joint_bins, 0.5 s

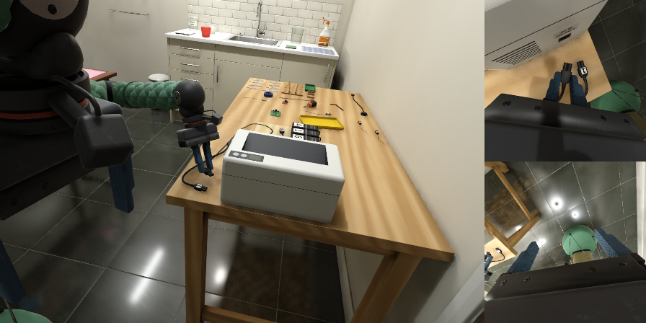R joints 110 22 -85 105 -69 97 -95, 636 83 282, 0 0 -100, 0 -100 0, 110. L joints -47 67 57 131 85 -81 -3, 499 574 48, 39 -19 -90, -43 -90 0, 19. Torso joints 495. Base. Camera 841 -38 493, -30 81 -51, 91 40 9

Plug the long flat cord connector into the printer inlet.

128 128 128 128 128 128 128 255 126 137 123 143 93 125 221 0 129 128 128 128
